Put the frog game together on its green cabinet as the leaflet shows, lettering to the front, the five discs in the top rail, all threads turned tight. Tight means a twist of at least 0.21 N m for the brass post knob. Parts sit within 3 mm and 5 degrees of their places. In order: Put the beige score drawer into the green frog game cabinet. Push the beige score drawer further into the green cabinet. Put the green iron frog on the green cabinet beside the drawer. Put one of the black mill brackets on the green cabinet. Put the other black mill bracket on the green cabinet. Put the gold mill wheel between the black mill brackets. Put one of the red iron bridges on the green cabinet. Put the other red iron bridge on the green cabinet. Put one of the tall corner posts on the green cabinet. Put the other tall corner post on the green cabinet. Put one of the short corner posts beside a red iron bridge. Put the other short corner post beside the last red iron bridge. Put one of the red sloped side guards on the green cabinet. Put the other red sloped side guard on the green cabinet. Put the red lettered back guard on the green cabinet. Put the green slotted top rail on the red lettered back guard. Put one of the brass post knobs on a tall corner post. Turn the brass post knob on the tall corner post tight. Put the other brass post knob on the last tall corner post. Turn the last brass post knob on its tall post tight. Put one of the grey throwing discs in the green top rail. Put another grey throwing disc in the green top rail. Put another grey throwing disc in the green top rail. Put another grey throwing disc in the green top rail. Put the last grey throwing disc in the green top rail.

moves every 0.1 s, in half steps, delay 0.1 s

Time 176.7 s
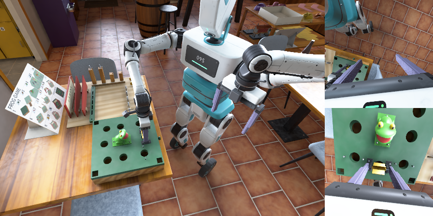C547 R480706396500600500476500597090e463617466 L567630361500600500566500425128e641573364

hold
hold
hold
R500486500
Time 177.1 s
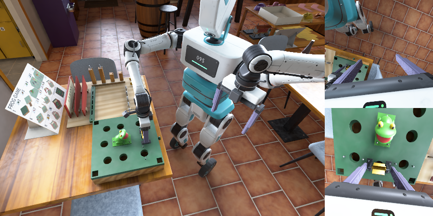C547 R480706396500600500476500597090e463617466 L567630361500600500566500425128e641573364

R501468503500500500497
R499446509500494500500
R498434520501486498500
R497436533501476498500
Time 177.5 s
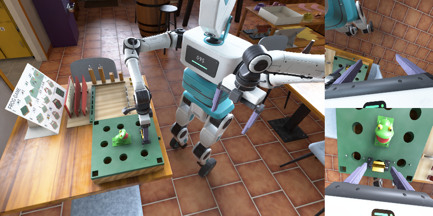C547 R480697397500600500472500596090e461611469 L567630361500600500566500425128e641573364

R496448546500468500500
R495462557500464500490
R494472561501464498484
R494482570503464499500
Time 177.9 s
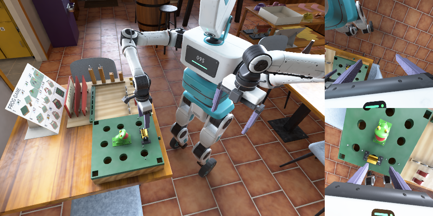C547 R479687408500600499450501586071e457606481 L567630361500600500566500425128e641573364

R493490579502462501495
R492498586500462500500e482492580
R492504590501464498495
R493510595503464499500
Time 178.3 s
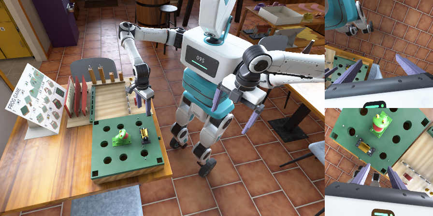C547 R478685426500600499427500568061e452604499 L567630361500600500566500425128e641573364

R493516600503464499495
R491520603503464499500
R491522603500464500496
R491524599500462500500
